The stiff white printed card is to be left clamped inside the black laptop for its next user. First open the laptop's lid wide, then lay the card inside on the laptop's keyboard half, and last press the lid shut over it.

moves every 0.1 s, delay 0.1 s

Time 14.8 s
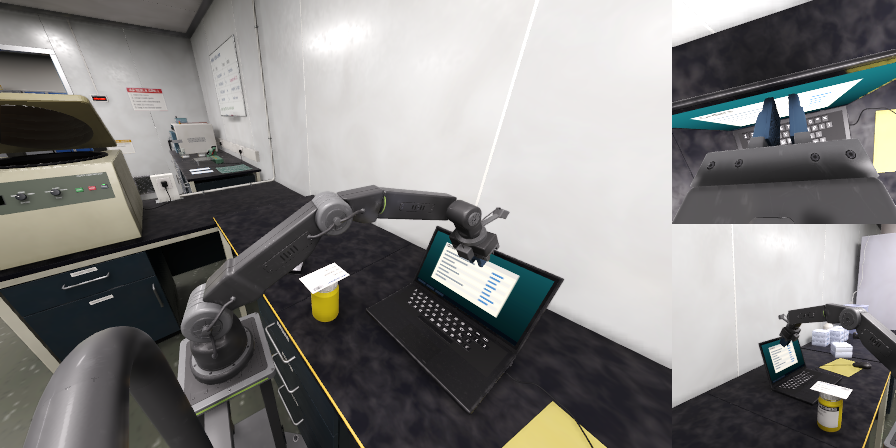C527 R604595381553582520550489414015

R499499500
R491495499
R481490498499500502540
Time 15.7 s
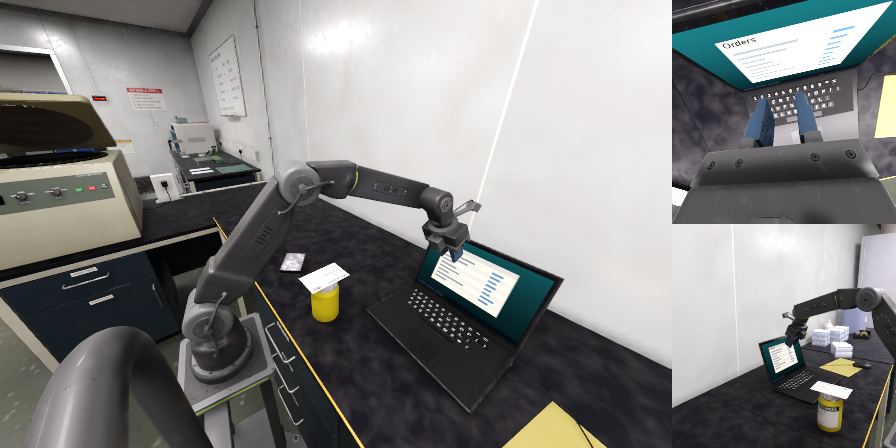C527 R579590380543589516553490416033

R445501501495498511540
R445502501495498511539
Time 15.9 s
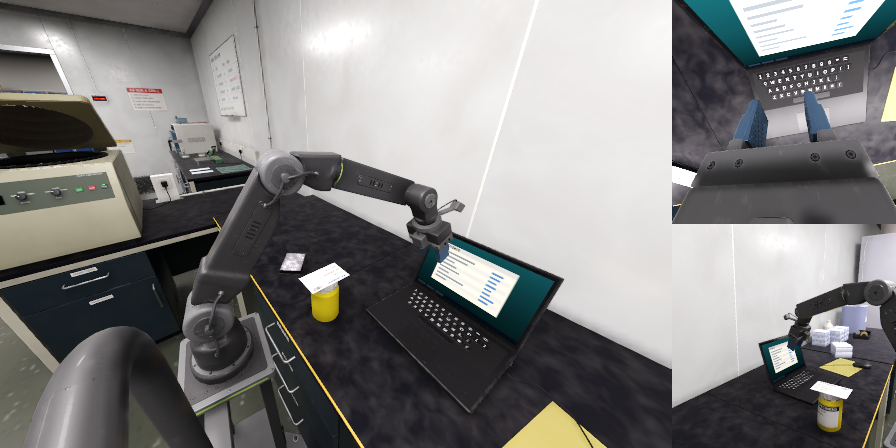C527 R567590381537592514555491417051

R445503502496498511500
R444504502496498511500
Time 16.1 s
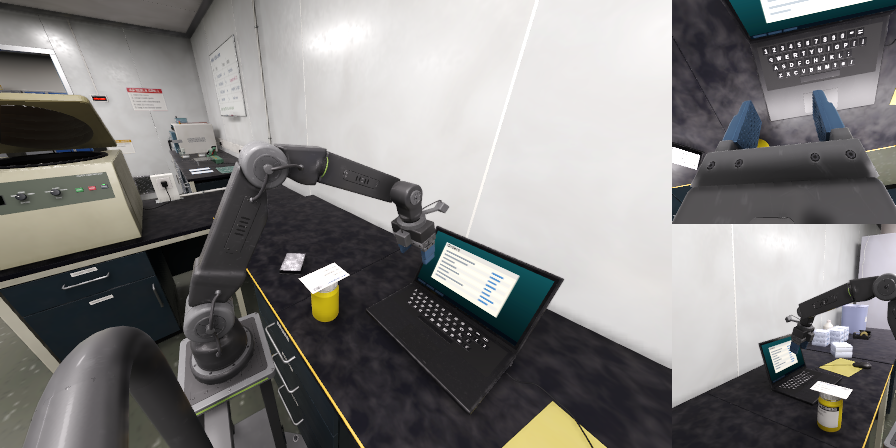C527 R555590381529595511556492418069

R444505502496498511500
R445505502495498510500
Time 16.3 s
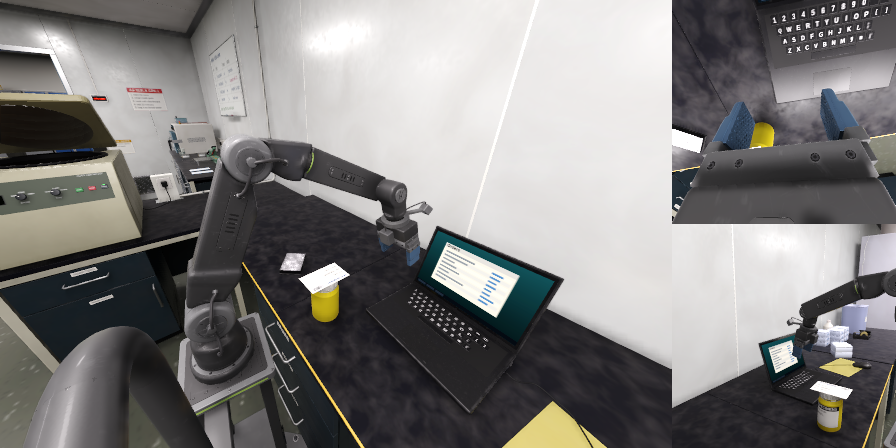C527 R543591381522597509558494419087

R445505503496498510500
R446507503496498510500
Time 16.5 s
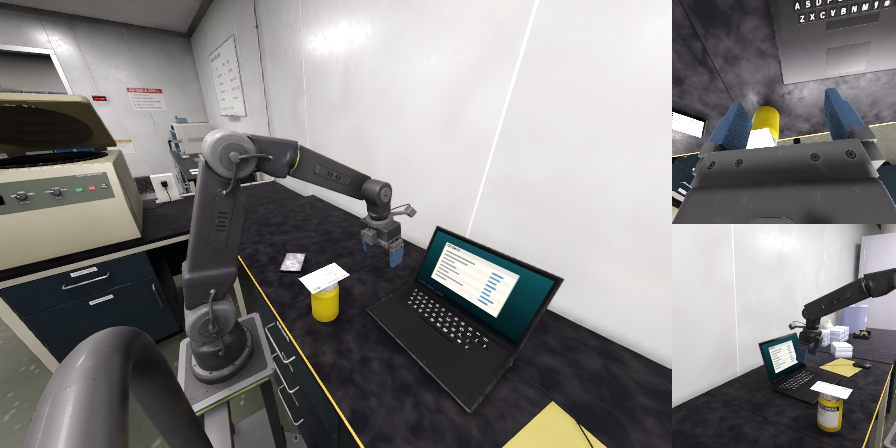C527 R531592382515599505560495420090

R448508502497498509500
R452509502497499508500
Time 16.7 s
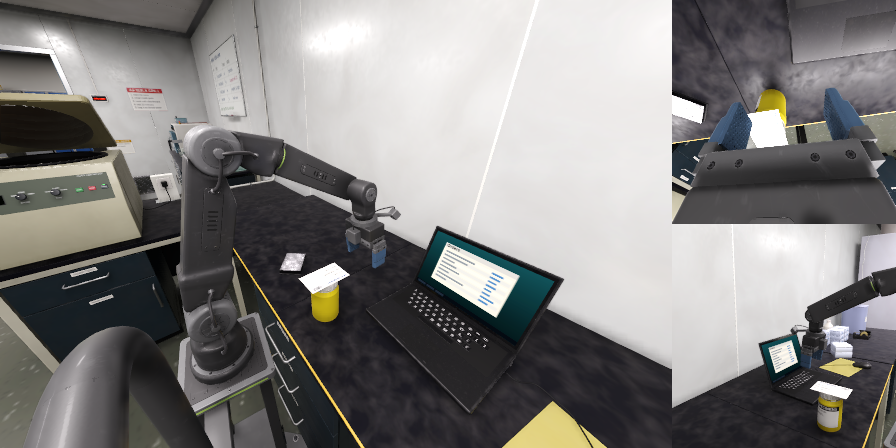C527 R519594382508600503561497421090

R463509502498499505500
R474508501499500503500
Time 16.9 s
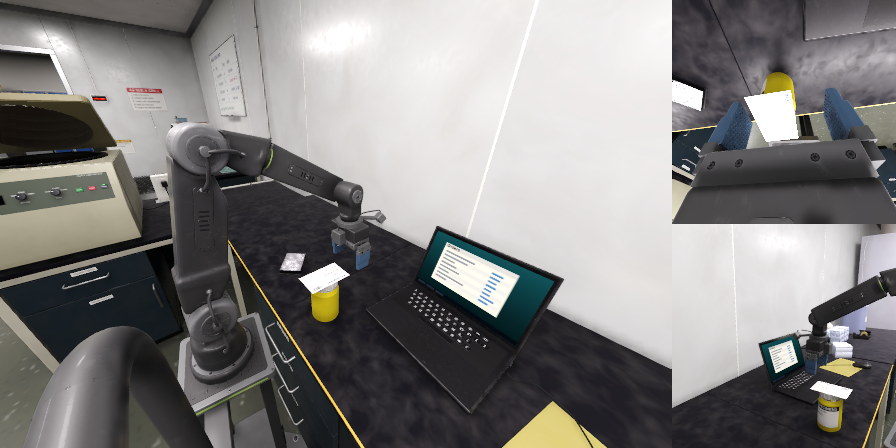C526 R506596383503600501561499421090

R487504501
R496501501
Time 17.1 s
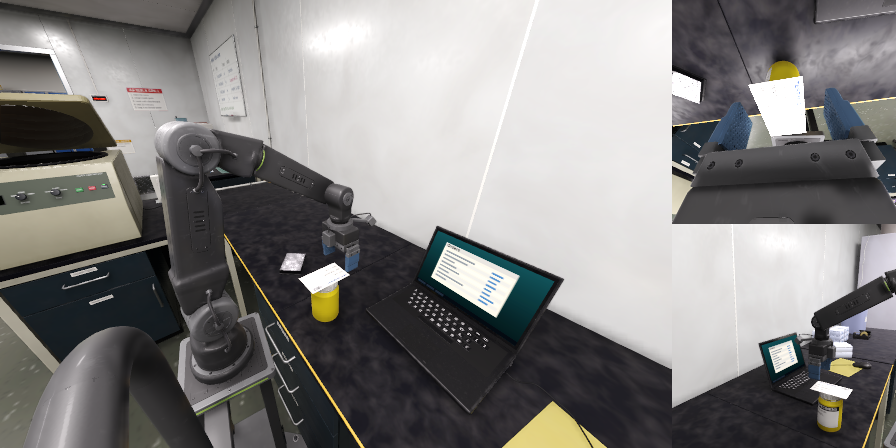C527 R503597382501600500562500422090

hold
hold
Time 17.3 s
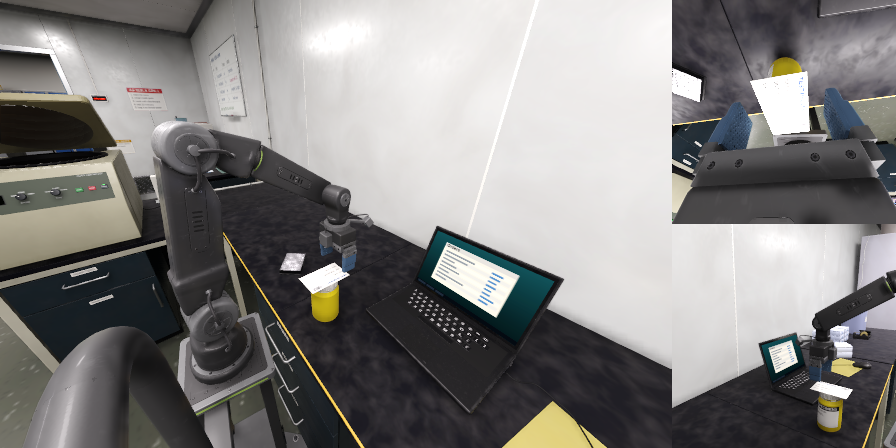C527 R502598383500600500562500421090

R500508502
R499516503
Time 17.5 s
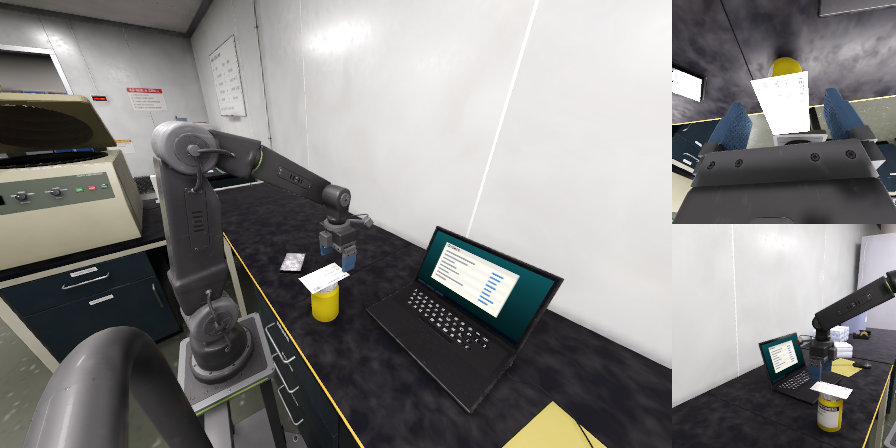C527 R502598383500600500562500421090

R499519503
R499519502500501500500
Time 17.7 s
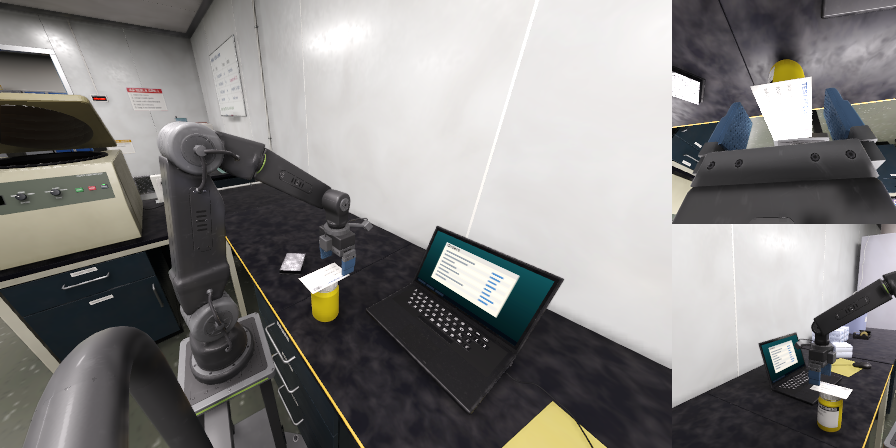C527 R501602384500600500562500422090

R499516500
R500512500
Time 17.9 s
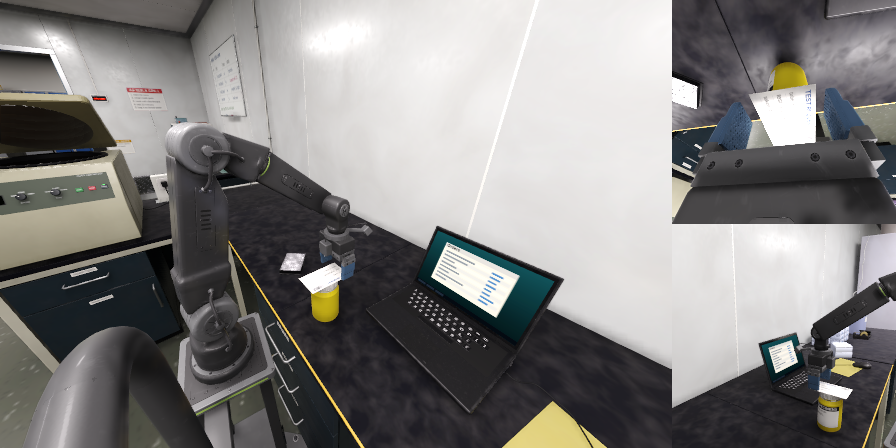C527 R501606384500600500561500421090

hold
R500502500
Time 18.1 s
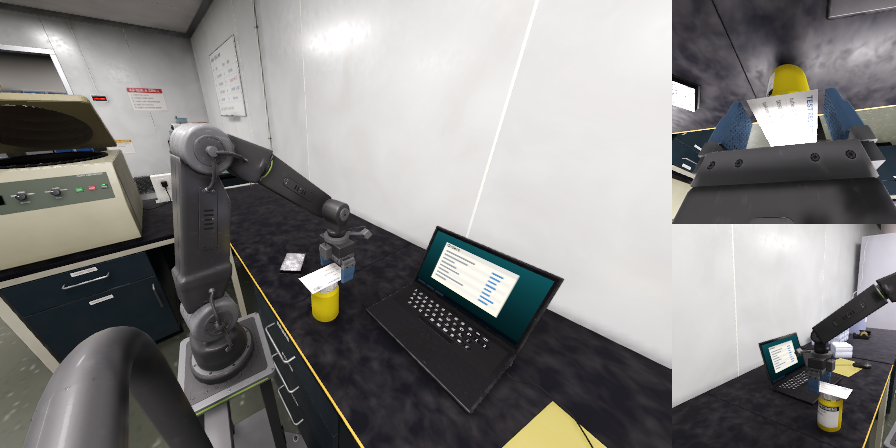C527 R501608384500600500561500421090

hold
R500500500500500500482
hold
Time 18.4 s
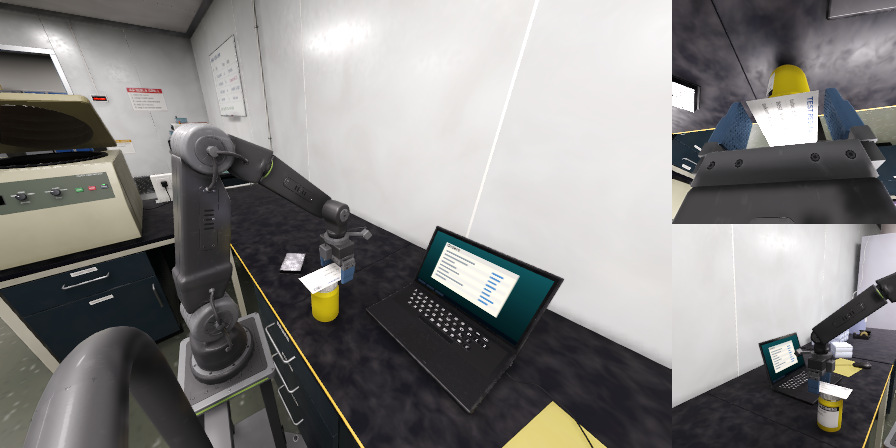C527 R501608384500600500561500421090

hold
hold
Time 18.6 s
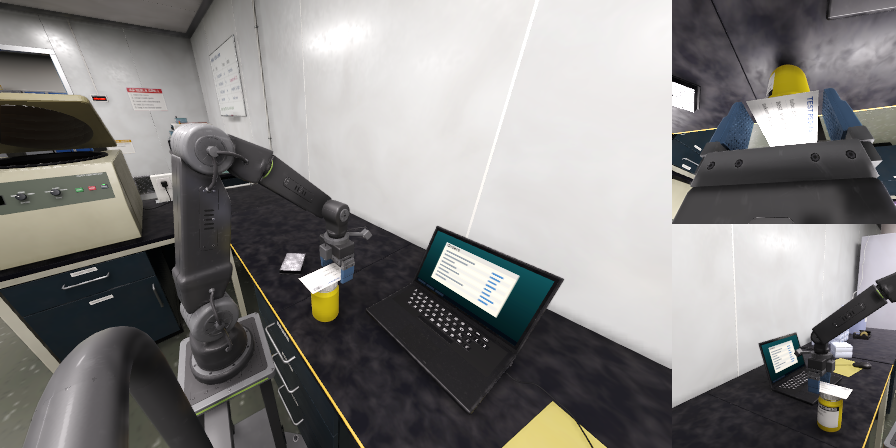C527 R501608384500600500561500421082

hold
R500500500500500500497
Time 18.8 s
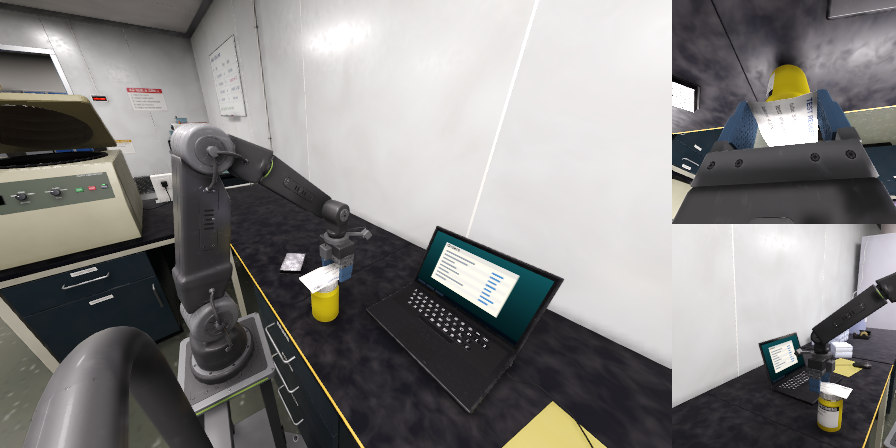C527 R501608384500600500561500421073

hold
hold
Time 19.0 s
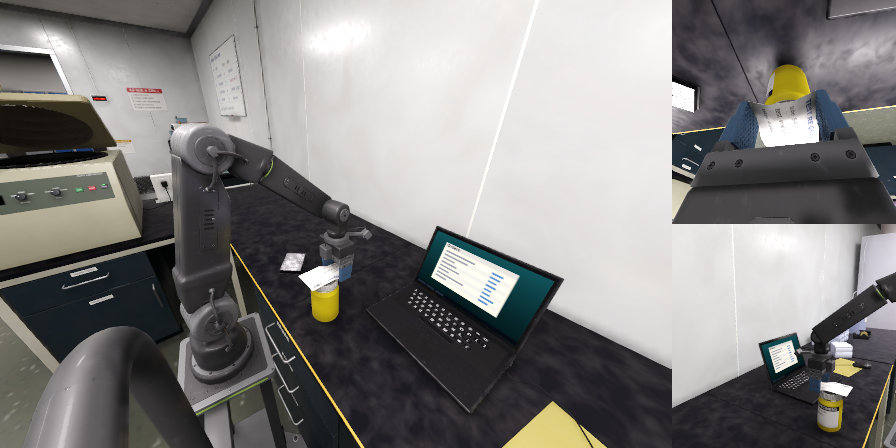C527 R501608384500600500561500421071

R500497500
R500491500
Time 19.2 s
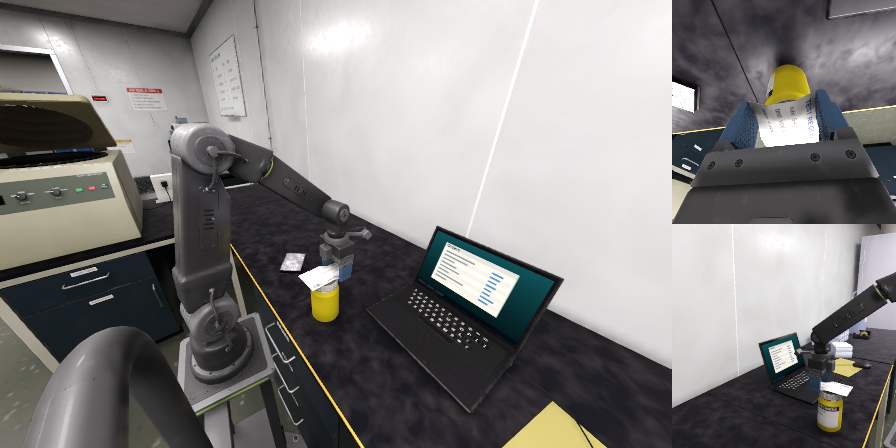C527 R501608384500600500561500421071

R500487500
R500486500
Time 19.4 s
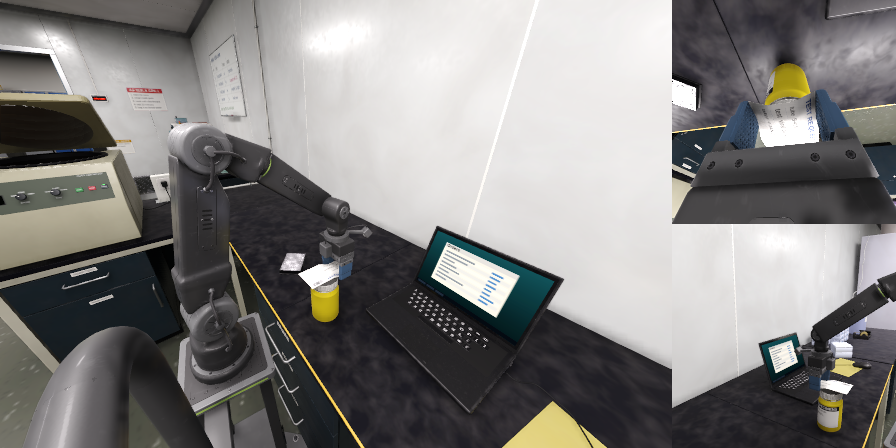C527 R501606384500600500561500421071

R500489500
hold
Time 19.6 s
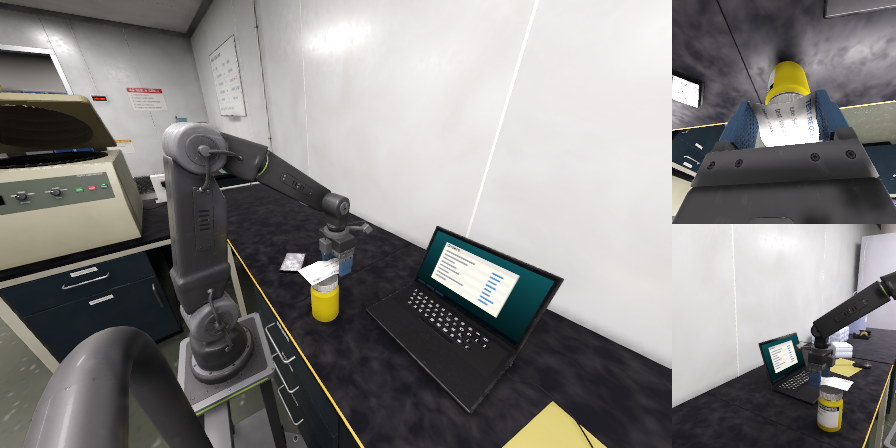C527 R501603384500600500561500421071

hold
hold
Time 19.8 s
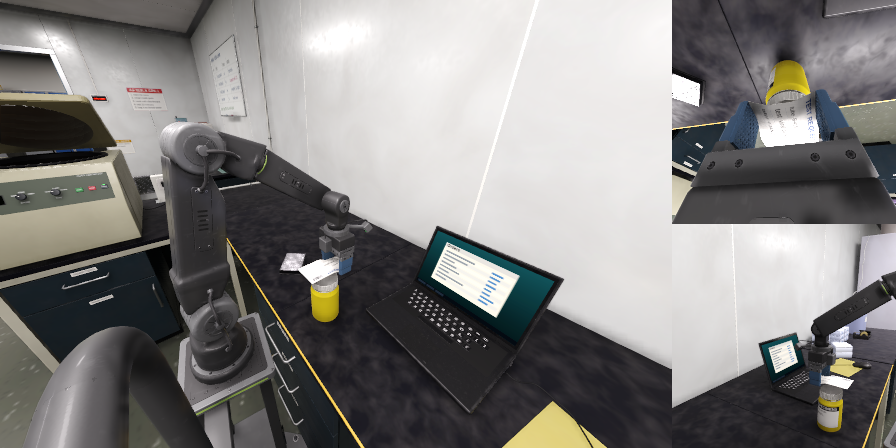C527 R501602384500600500561500421071

R509500496500495500500
R518499492500490500500
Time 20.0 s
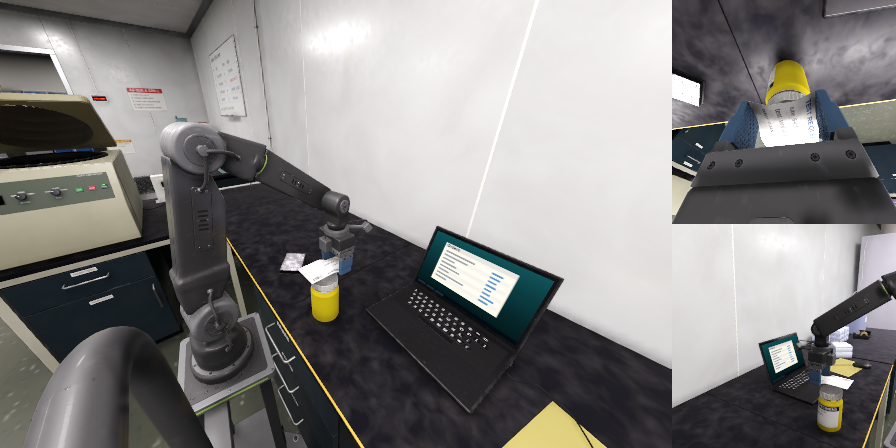C527 R502602384500600500562500422071

R525499489500486500500
R528501488500483500500
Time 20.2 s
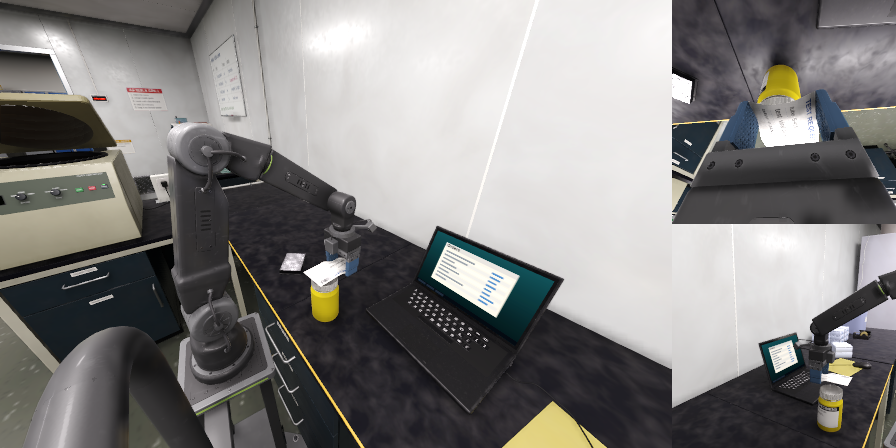C527 R506602382500600500569500427071

R529502488500482500500
R528503488500482499500
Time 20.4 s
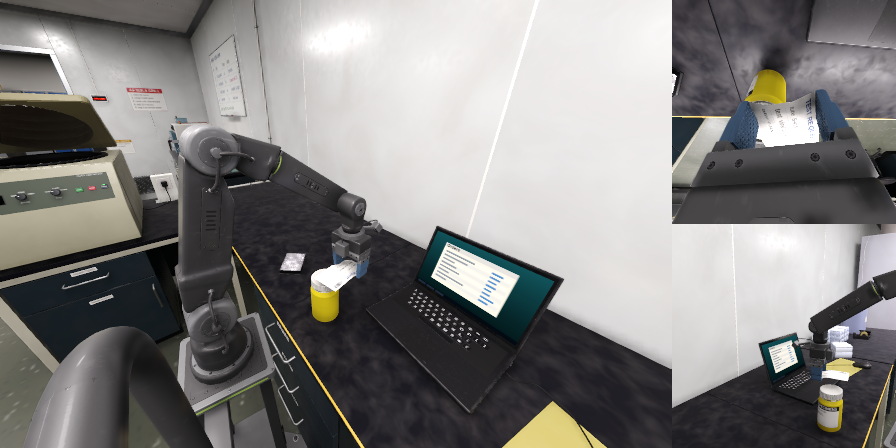C527 R513602379499600500578500437071

R527504489500481499500
R526505489500481500500
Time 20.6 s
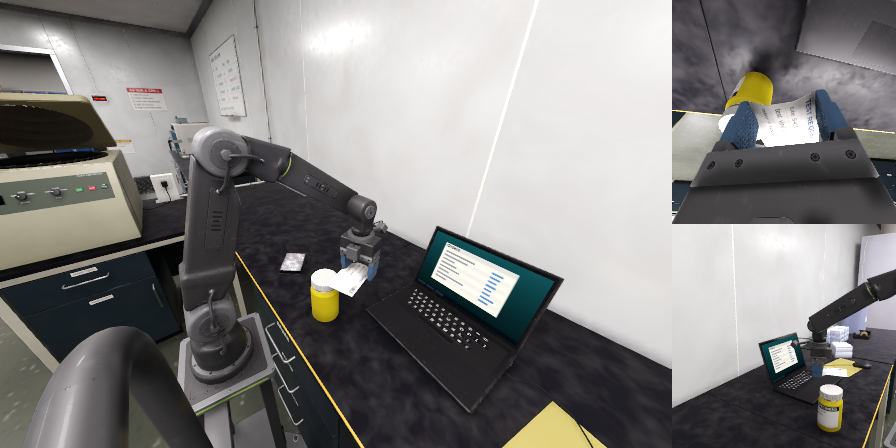C527 R519603376500600500586500449071

R525506489500482500500
R525507489500482499500
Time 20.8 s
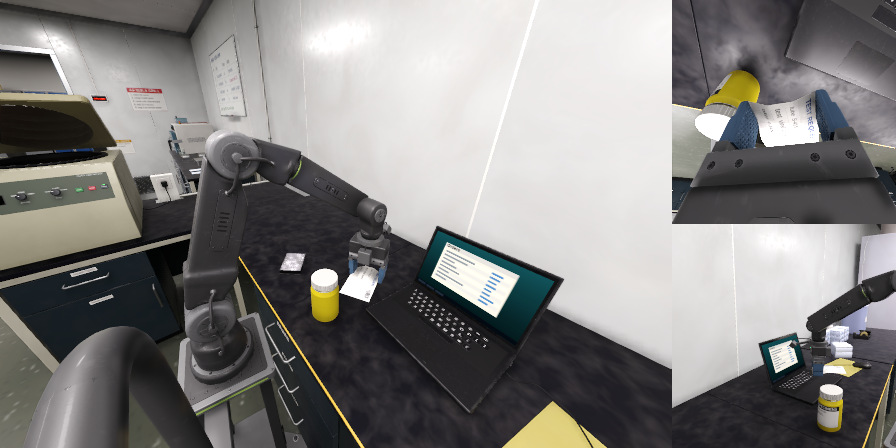C527 R524604374499600500592501461071

R524509490500481499500
R523510490500481500500
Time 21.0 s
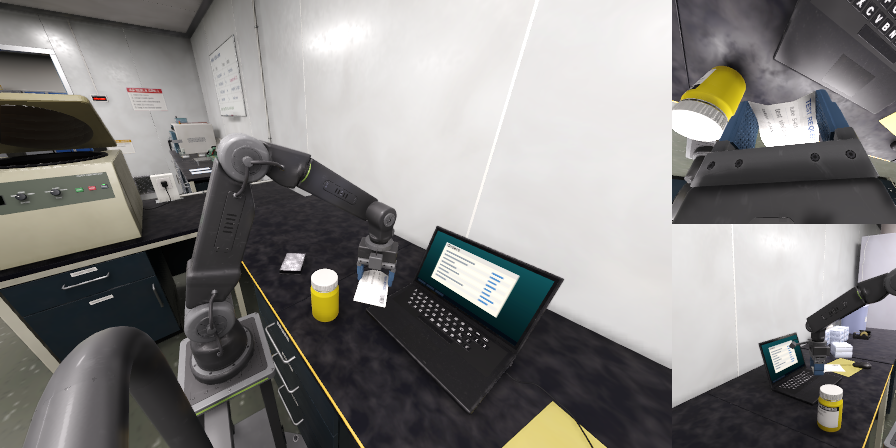C527 R530606372500600500597500474071

R522511491500481500500
R522512491500481500500
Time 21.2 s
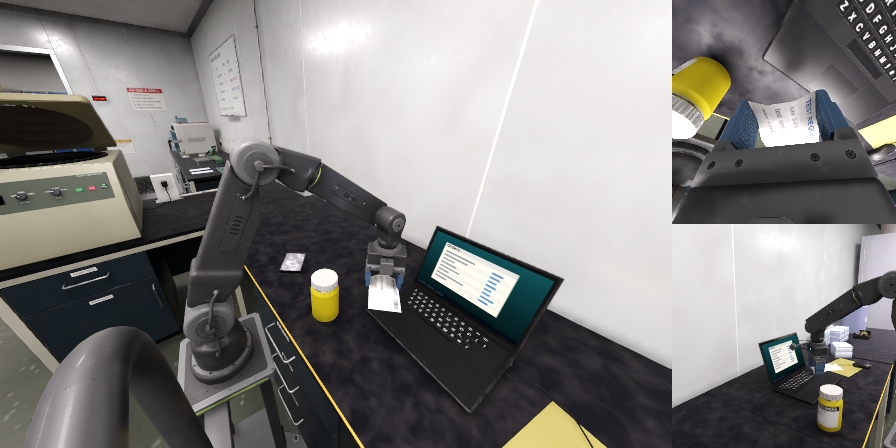C527 R535608370499600500599501489071

R522514491500482499500
R521516491500482499500
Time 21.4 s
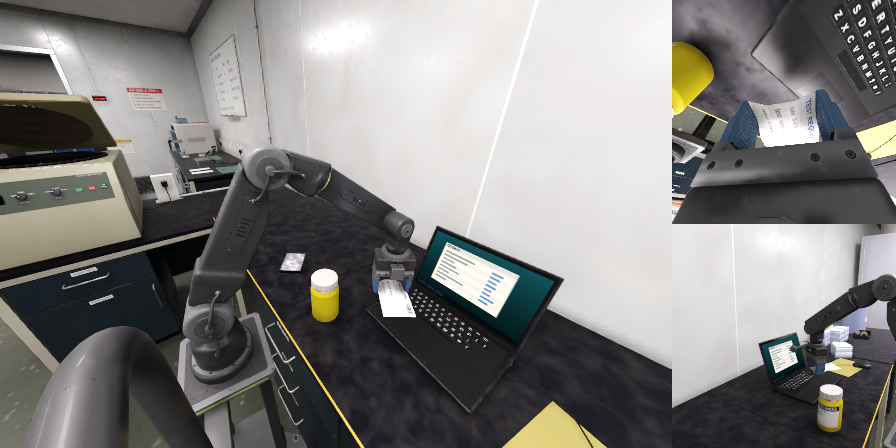C527 R540611368499600500600501503071

R520517491500481500500
R519519491500481500500
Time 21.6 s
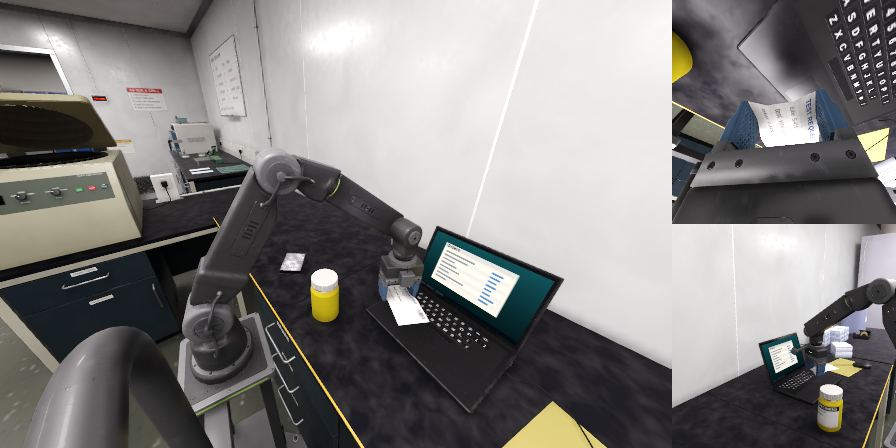C527 R543614366500600500599500513071

R518522492500482500500
R517525493500482499500
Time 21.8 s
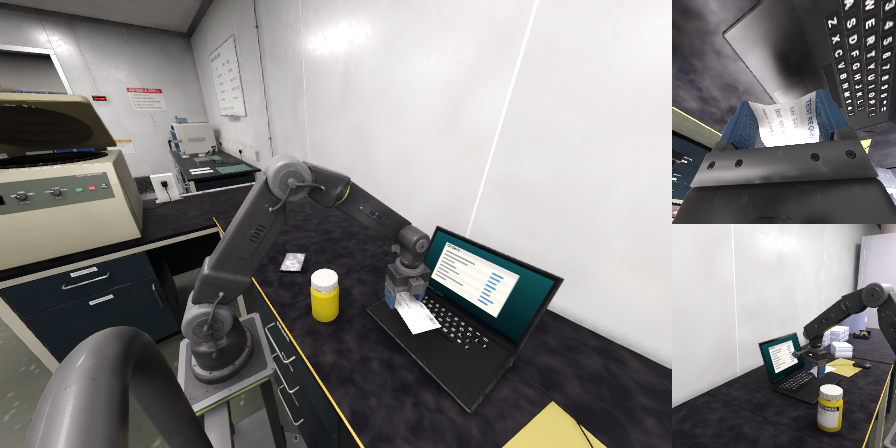C527 R548619364500600500595500531071

R515529494500481499500
R512531495500483500500
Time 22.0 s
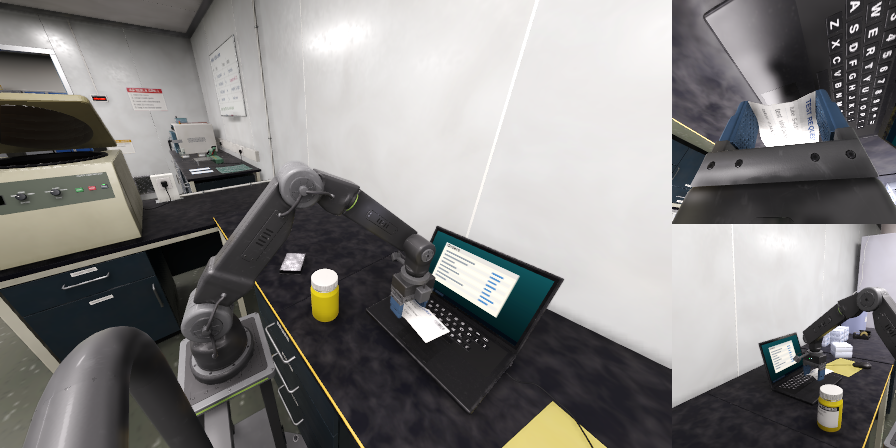C527 R552625362500600500590500544071

R508528497500489500500
R504524498500495500500
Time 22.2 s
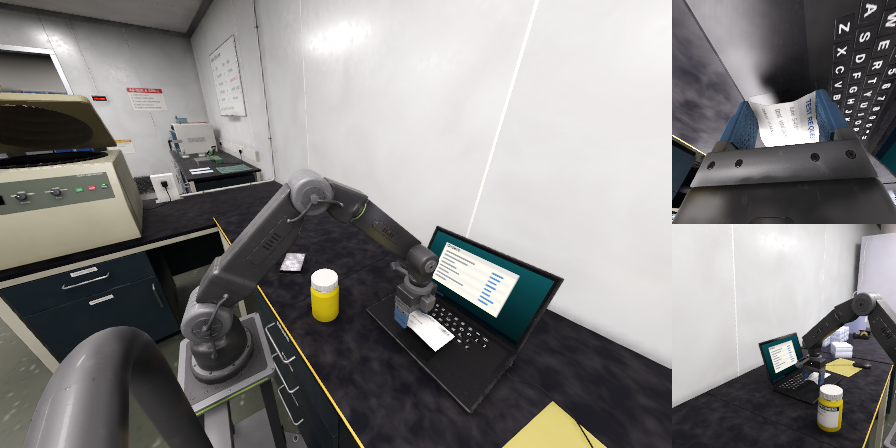C527 R554630362500600500585500552071

R502518499500498499500
R501512499500499499515
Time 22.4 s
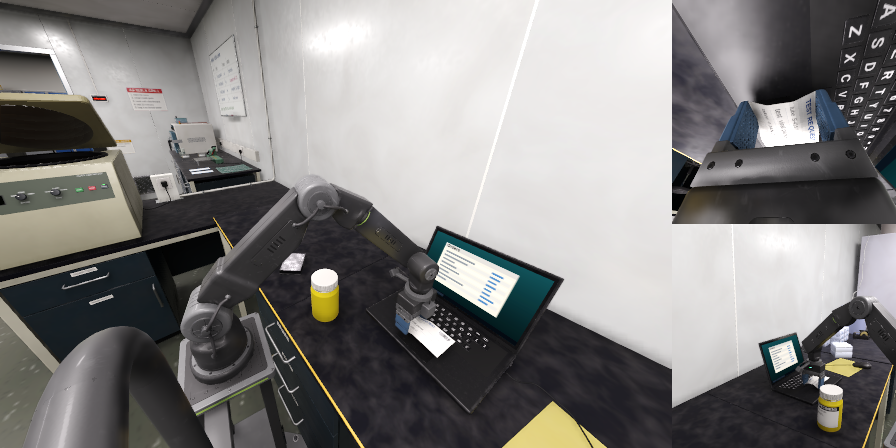C527 R555637361499600500583500556071

R500505500500500500500
hold
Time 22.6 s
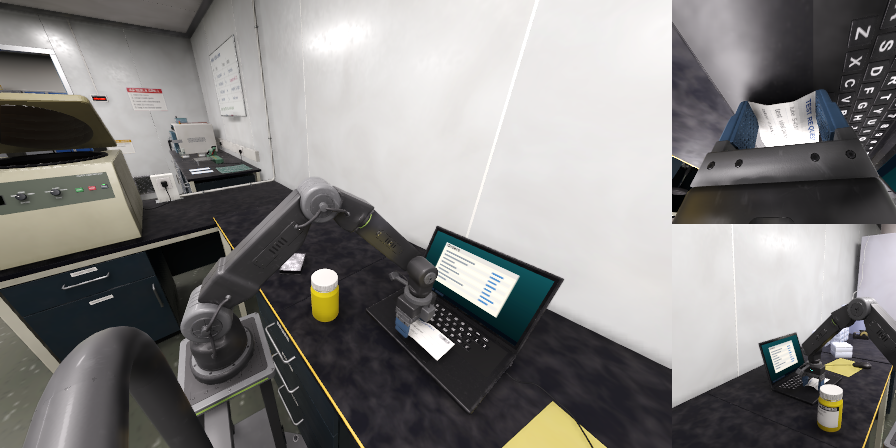C527 R555639361500600500582500557071

R500500500
R500500500
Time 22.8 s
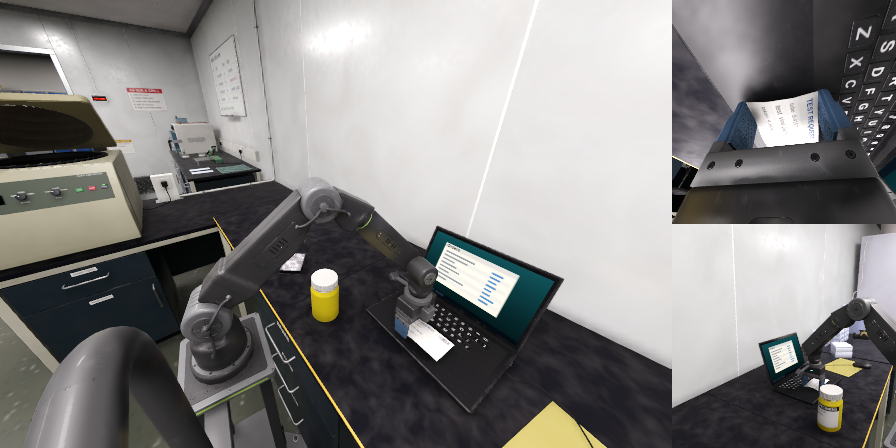C527 R555639361500600500582500557080

hold
hold
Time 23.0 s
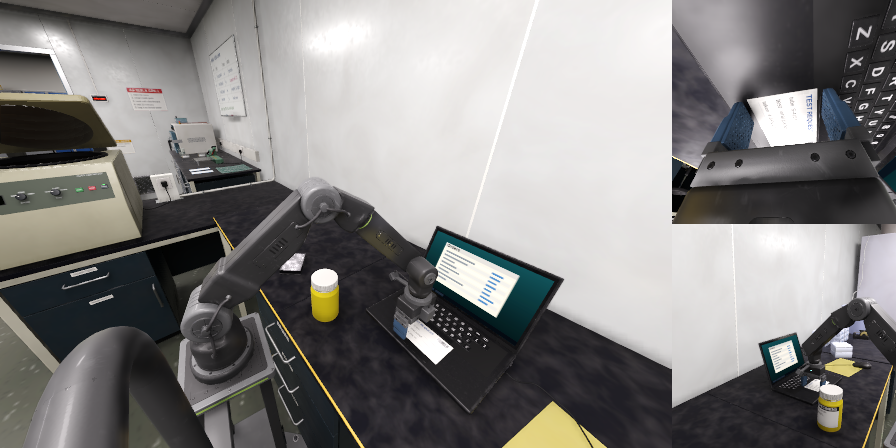C527 R555639361500600500583500556086

hold
R500490500500500500508
R502478501500500499500
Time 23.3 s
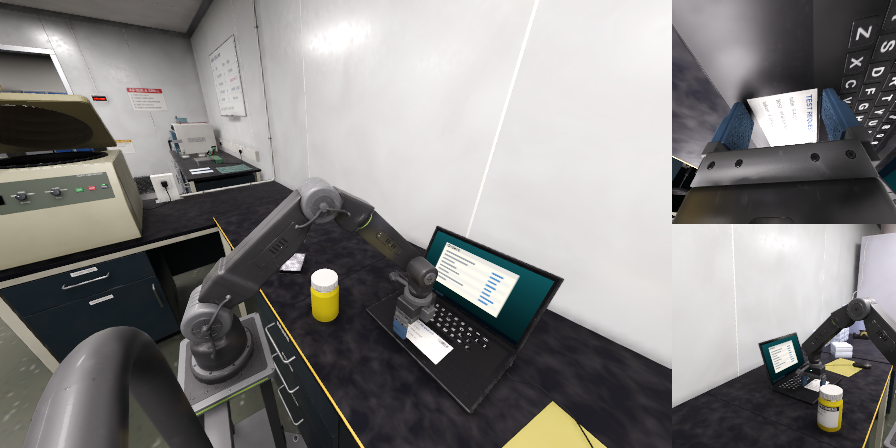C527 R555638361500600500583500556086

R507467503501500496500
R514460505503500493500
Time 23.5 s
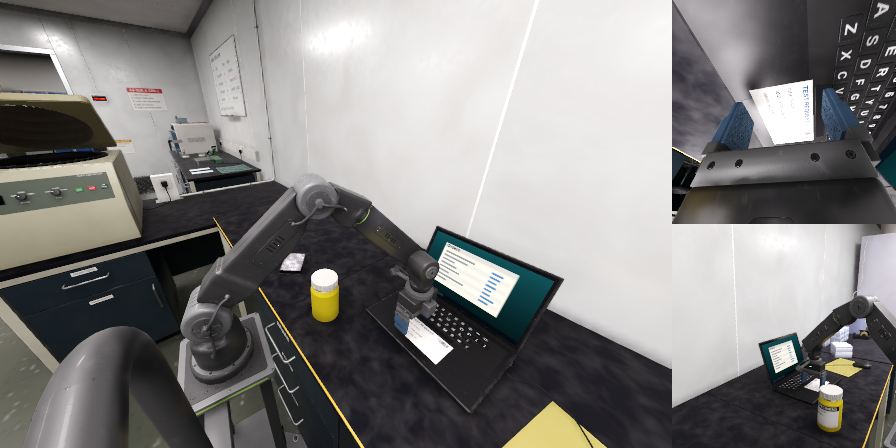C527 R556632361501600500583499556086

R523458507504501491500
R531459510505501489500
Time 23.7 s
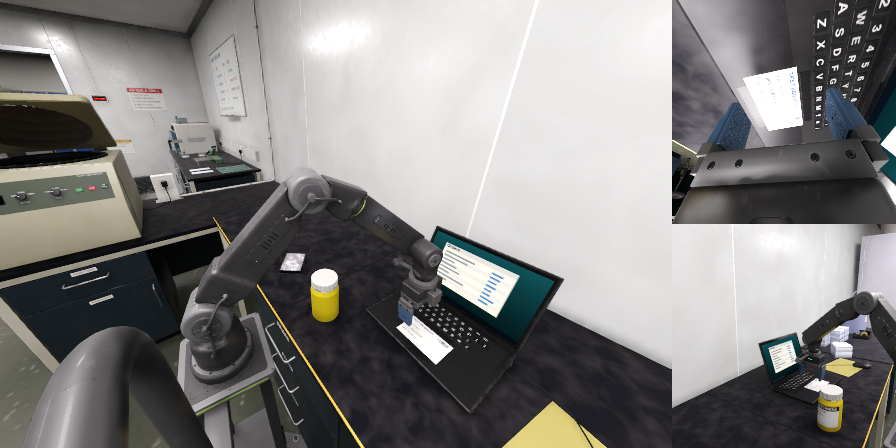C527 R559623363507600503582492556094

R535460512505500488500
R536461512506500488500
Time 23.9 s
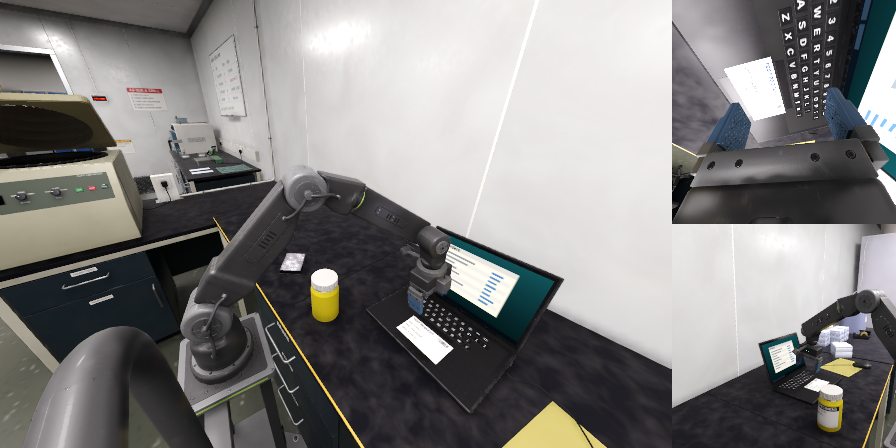C527 R567614365516598507582483555094

R537463512506501488500
R538464513505501488500
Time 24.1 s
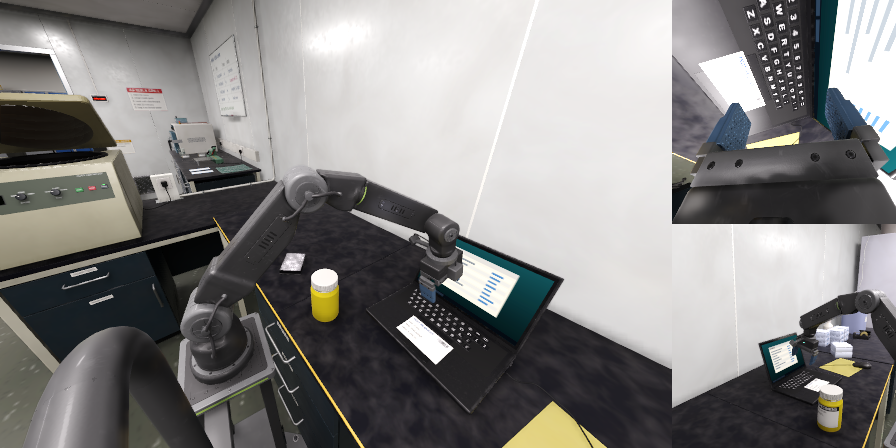C527 R575606368525596511580473554094

R539465515505501488500
R540468518505500488500
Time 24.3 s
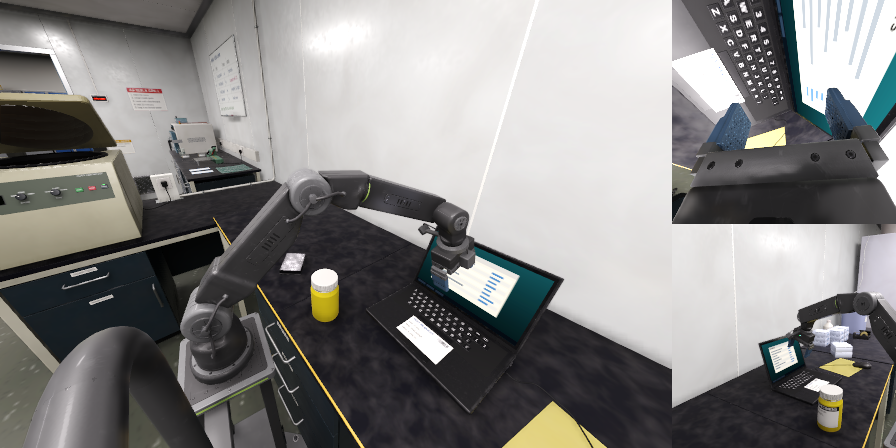C527 R581600370531594514578467553094

R542478521505500489500
R541489523505500491500
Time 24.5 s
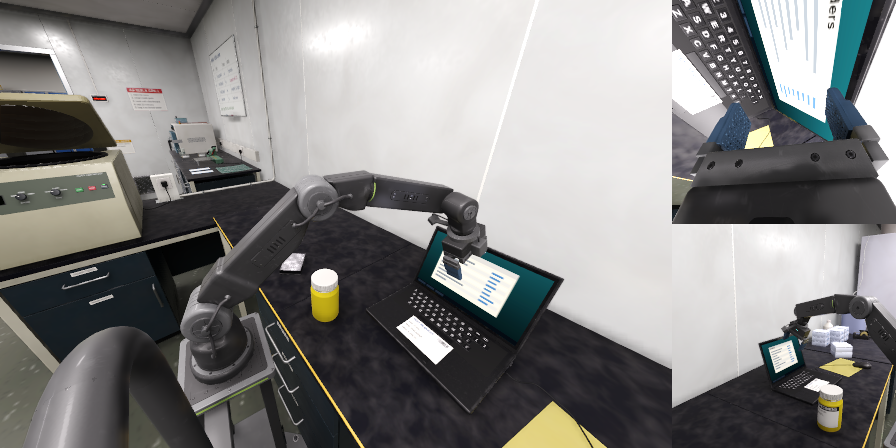C527 R592591375541589518574456551094

R532505519503501494500
R522517512
